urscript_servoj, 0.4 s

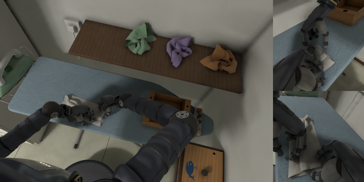R joints 72 35 -116 89 97 -21 4, 450 -63 900, -36 17 -92, 66 74 -12, 31, tips 15 23 125, 23 70 125, 6 69 125, -10 40 66, -21 39 59. L joints 0 14 -33 108 26 -65 21, 377 -3 900, -27 -34 -90, -91 40 13, 17, tips 15 -31 124, 24 -63 125, 6 -63 125, -10 -40 66, -21 -39 60. Torso joints 867. Base. Camera 120 -253 1833, 47 5 -88, 22 -97 7
servoj([1.2535, 0.6047, -2.0280, 1.5603, 1.6894, -0.3683, 0.0759]) # right
rq_move(173) # right
set_thumb([0.015, 0.023, 0.125]) # right
set_index([0.023, 0.070, 0.125]) # right
set_middle([0.006, 0.069, 0.125]) # right
set_ring([-0.010, 0.040, 0.066]) # right
set_little([-0.021, 0.039, 0.059]) # right
servoj([0.0060, 0.2519, -0.5776, 1.8897, 0.4619, -1.1419, 0.3605]) # left
rq_move(209) # left
set_thumb([0.015, -0.031, 0.124]) # left
set_index([0.024, -0.063, 0.125]) # left
set_middle([0.006, -0.063, 0.125]) # left
set_ring([-0.010, -0.040, 0.066]) # left
set_little([-0.021, -0.039, 0.060]) # left
set_torso([0.867])
set_base([0.000, 0.000, 0.0000])

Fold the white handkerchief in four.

servoj([1.2334, 0.5968, -1.9950, 1.5166, 1.7360, -0.3968, 0.0131]) # right
rq_move(167) # right
set_middle([0.006, 0.074, 0.127]) # right
servoj([0.0079, 0.2508, -0.5777, 1.8849, 0.4640, -1.1424, 0.3597]) # left
rq_move(207) # left
set_thumb([0.015, -0.031, 0.125]) # left
set_middle([0.006, -0.064, 0.126]) # left
set_little([-0.021, -0.040, 0.059]) # left
set_base([0.000, 0.000, -0.0002])
